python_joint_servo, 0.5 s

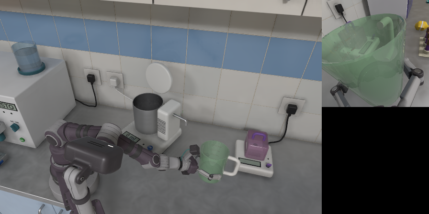R joints 52 67 15 73 -24 -19 143, 418 -257 122, 90 -26 -34, -26 -96 6, 85. Camera 0 -638 779, 39 69 -61, 87 -49 0
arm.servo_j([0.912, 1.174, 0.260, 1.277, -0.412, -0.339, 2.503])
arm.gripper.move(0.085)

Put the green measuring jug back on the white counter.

arm.servo_j([0.792, 1.735, 0.334, 0.585, -0.280, -0.312, 2.605])
arm.gripper.move(0.064)
